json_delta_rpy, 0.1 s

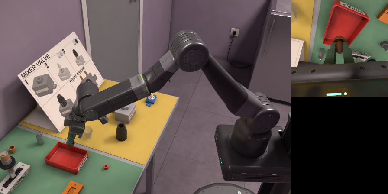R 774 87 109, 38 4 -92, -12 99 0, 15. Camera 495 892 965, 0 -78 -62, -100 -2 2

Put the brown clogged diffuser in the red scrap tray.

{"arm": {"position": {"x": 3.0, "y": 2.5, "z": -4.6}, "grip": 0.00}}
